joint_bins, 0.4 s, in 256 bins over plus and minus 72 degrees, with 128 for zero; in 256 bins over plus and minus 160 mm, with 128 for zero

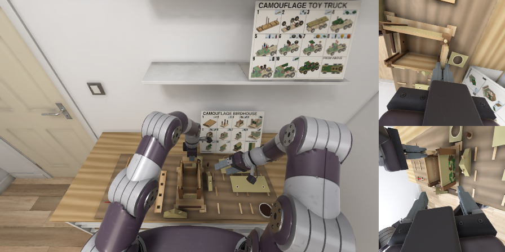R joints 20 12 39 103 56 53 -69, 390 -151 245, 9 67 -73, 10 -74 -67, 73. L joints -24 53 -5 90 0 42 115, 495 -4 180, -1 0 -100, 100 1 -1, 7. Torso joints 786. Base. Camera 26 0 867, 73 1 -69, 2 -100 0

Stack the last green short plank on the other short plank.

128 128 128 128 128 128 128 198 128 131 130 127 128 125 128 0 128 128 128 128
